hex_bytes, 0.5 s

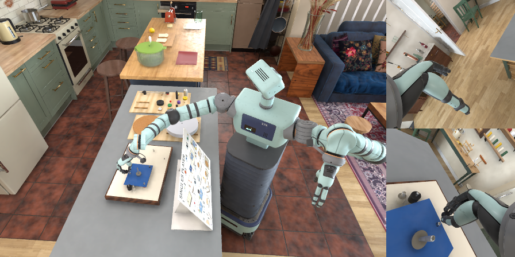R -341 994 753, -1 100 0, -96 -1 -29, 10, tips 13 27 105, 20 49 106, 6 50 105. L 425 698 445, 0 100 0, 37 0 93, 81, tips 13 10 103, 18 -89 104, 3 -90 105. Base. Camera 1089, 1 68 74, 100 -1 0

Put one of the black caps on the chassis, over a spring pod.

7B77728637F7801888FFF800800800800800800800800800800800800800800800000800800800800800800800800800800800800
